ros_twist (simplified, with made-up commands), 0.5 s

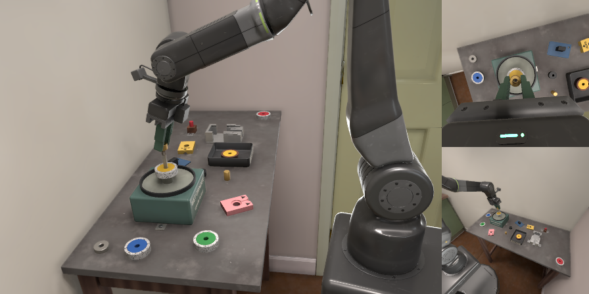R 564 19 1084, 32 1 -95, 4 -100 0, 22. Base. Camera 118 685 1447, 36 -82 -44, -93 -37 -7

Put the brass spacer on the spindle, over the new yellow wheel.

twist: {linear: {x: 0.000, y: -0.001, z: -0.083}, angular: {x: 0.00, y: 0.01, z: 0.01}}
gripper: {position: 0.012}
cmd_vel: {linear: {x: 0.000, y: 0.000}, angular: {z: 0.000}}
